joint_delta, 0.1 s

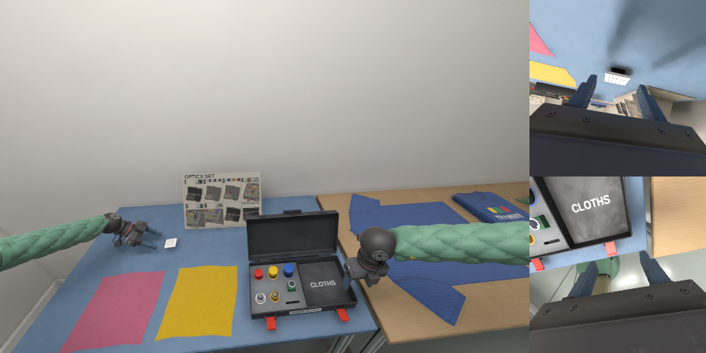R joints 93 65 -123 134 -112 67 -115, 503 -294 183, 0 0 -100, 13 -99 0, 70. L joints 57 65 -88 73 139 -54 -100, 759 539 55, 14 -69 -71, 98 21 0, 67. Torso joints 858. Base. Camera 151 4 837, 83 2 -55, 2 -100 0

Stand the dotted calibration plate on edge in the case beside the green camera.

L491488502497497512501497
